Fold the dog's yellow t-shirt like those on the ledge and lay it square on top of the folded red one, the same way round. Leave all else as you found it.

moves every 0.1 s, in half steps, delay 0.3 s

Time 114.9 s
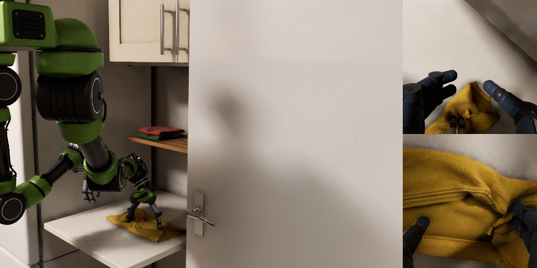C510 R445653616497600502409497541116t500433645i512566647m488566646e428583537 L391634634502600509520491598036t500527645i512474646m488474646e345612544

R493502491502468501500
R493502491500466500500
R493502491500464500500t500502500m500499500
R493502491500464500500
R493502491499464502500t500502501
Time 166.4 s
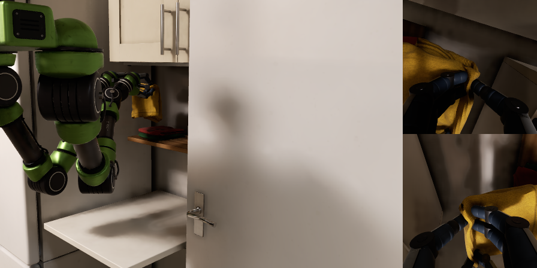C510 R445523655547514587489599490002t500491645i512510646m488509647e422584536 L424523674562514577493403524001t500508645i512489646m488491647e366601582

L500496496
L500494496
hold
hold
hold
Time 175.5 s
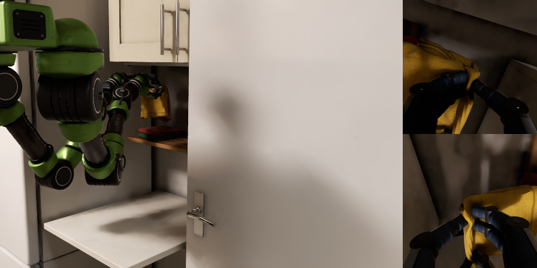C510 R455524667547516587491599486001t500491645i512510646m488509647e427578542 L434524685562515577494403524001t500508645i512489646m488491647e371596588

R548500547499500504500t500522488i500484493m500481491 L546500547499500504500
R548500547499500504500 L547500549499500504500
R548502547497500503500 L547502549499500504500
R547502545 L546504547499500504500
R546504542497500503500 L545504544499502504500
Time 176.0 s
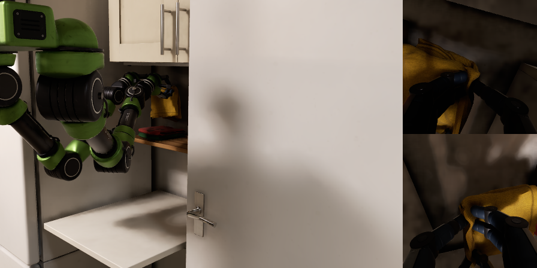C510 R465525678546519587489598484000t500492645i512509646m488508646e432569548 L444525697562519576497403526001t500508645i512489646m488491647e376589595

R543504539497500503500 L542504541499502504500
R534504533 L533504535
R525504523 L526504526499500502500
R515500510 L514502512
Rt500517491i500488495m500486493
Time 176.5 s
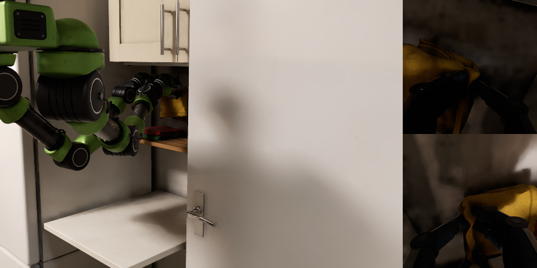C510 R475527689546522586487598482000t500492645i512509646m488508646e437556555 L454526707562521575500404527001t500508645i512489646m488491647e381582601

R502496494t500511495i500493497m500491496
Rt500510496i500494498
L499496497
Rm500491496
hold
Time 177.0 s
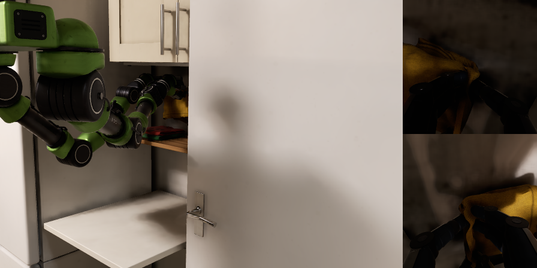C510 R477527691546522586487597482001t500491645i512510646m488509647e438553556 L456527709562522575500404528001t500508645i512489646m488491647e382580602

hold
hold
hold
hold
hold
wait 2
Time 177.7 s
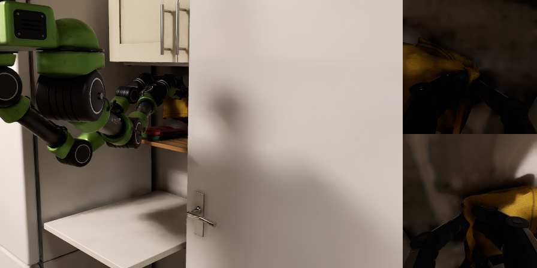C510 R477527691546522586487597482002t500491645i512510646m488509647e438553556 L456527710562522575500404528001t500508645i512489646m488491647e382580602

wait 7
R500504494499500502500 L501504498499500502500
R503512497497500501500 L503514499
R503524497 L504524500497500501500
R501528496497500501500 L503530499497500501500
R493530486495498502500 L494530489496498505500
R482526475494496504500 L483528478496498505500
R475524466494496504500 L476524469495496507500
R472524463495496502500 L473522465
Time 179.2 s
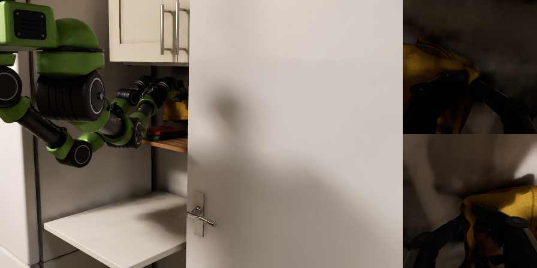C510 R477532691546524586487597480002t500491645i512510646m488509647e438554555 L456531710562524575501404529001t500508645i512489646m488491647e382582601

R474524464495498502500 L475524466496498505500
R477526465495498502500 L476526469496498505500
R479526468495500502500 L477528471494498504500
R478526469493500501500 L476528473
R476528469495500502500 L477528471495498502500
